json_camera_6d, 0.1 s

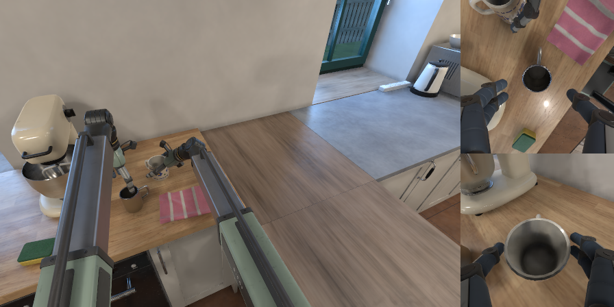R -314 53 1022, -75 32 58, 33 -59 74, 104, tips 0 -61 145, 12 60 146, -12 60 147. L -375 95 831, 0 77 63, 72 44 -54, 95, tips 0 56 145, 12 -55 147, -12 -55 147. Camera 745, 0 -78 -63
{"right": {"position": [-0.314, 0.053, 1.022], "rotation": [-0.579, -0.742, -0.338, 0.326, -0.591, 0.738], "gripper": 0.104, "thumb": [0.000, -0.061, 0.145], "index": [0.012, 0.060, 0.146], "middle": [-0.012, 0.060, 0.147]}, "left": {"position": [-0.375, 0.095, 0.831], "rotation": [0.697, -0.453, 0.556, 0.717, 0.441, -0.540], "gripper": 0.095, "thumb": [0.000, 0.056, 0.145], "index": [0.012, -0.055, 0.147], "middle": [-0.012, -0.055, 0.147]}}

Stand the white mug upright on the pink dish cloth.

{"right": {"position": [-0.314, 0.054, 1.023], "rotation": [-0.579, -0.742, -0.339, 0.327, -0.591, 0.737], "gripper": 0.101, "thumb": [0.000, -0.057, 0.145], "index": [0.012, 0.057, 0.146], "middle": [-0.012, 0.057, 0.147]}, "left": {"position": [-0.374, 0.095, 0.831], "rotation": [0.697, -0.453, 0.556, 0.717, 0.441, -0.540], "gripper": 0.095, "thumb": [0.000, 0.057, 0.146], "index": [0.012, -0.055, 0.146], "middle": [-0.012, -0.055, 0.147]}}
